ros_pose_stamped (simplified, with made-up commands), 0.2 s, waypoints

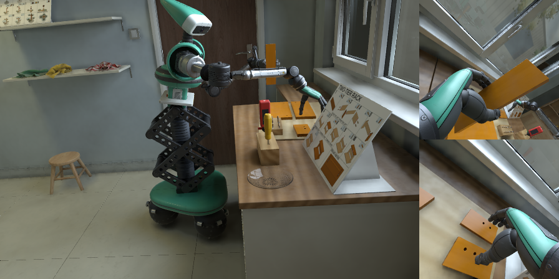R 652 -416 840, -1 1 -100, 99 -15 -1, 85, tips 15 -3 125, 21 97 126, 4 97 125, -12 97 122, -28 98 106. L 573 157 1002, -8 -100 -1, -100 8 0, 54, tips 15 -11 124, 23 -80 125, 6 -80 125, -10 -43 56, -22 -42 51. Base. Camera 184 -1836 1291, -2 93 -36, 100 -1 -9
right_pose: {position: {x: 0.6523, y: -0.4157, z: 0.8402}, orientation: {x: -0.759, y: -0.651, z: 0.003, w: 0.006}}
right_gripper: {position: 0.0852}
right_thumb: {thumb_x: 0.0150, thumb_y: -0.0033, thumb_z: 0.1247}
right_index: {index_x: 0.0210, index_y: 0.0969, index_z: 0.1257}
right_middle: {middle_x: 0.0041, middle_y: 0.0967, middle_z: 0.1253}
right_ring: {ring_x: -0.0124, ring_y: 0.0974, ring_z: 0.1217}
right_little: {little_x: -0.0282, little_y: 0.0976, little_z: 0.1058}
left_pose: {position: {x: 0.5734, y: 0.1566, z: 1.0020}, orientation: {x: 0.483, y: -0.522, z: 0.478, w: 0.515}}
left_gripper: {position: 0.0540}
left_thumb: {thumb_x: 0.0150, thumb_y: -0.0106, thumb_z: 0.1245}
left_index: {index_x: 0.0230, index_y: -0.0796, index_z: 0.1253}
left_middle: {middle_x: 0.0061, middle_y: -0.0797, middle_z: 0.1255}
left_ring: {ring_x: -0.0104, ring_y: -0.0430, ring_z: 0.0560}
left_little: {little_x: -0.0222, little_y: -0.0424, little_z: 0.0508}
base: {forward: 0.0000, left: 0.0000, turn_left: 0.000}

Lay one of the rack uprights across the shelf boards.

right_pose: {position: {x: 0.6871, y: -0.4245, z: 0.8247}, orientation: {x: -0.768, y: -0.641, z: -0.003, w: -0.001}}
right_gripper: {position: 0.0853}
right_thumb: {thumb_x: 0.0152, thumb_y: -0.0037, thumb_z: 0.1247}
right_index: {index_x: 0.0210, index_y: 0.0969, index_z: 0.1258}
right_middle: {middle_x: 0.0040, middle_y: 0.0967, middle_z: 0.1253}
right_ring: {ring_x: -0.0125, ring_y: 0.0973, ring_z: 0.1217}
left_pose: {position: {x: 0.5732, y: 0.1565, z: 1.0023}, orientation: {x: 0.482, y: -0.523, z: 0.479, w: 0.515}}
left_gripper: {position: 0.0396}
left_thumb: {thumb_x: 0.0182, thumb_y: -0.0418, thumb_z: 0.1184}
left_index: {index_x: 0.0226, index_y: -0.0637, index_z: 0.1233}
left_middle: {middle_x: 0.0055, middle_y: -0.0650, middle_z: 0.1214}
left_ring: {ring_x: -0.0107, ring_y: -0.0425, ring_z: 0.0559}
left_little: {little_x: -0.0217, little_y: -0.0419, little_z: 0.0511}
base: {forward: 0.0001, left: 0.0000, turn_left: 0.000}
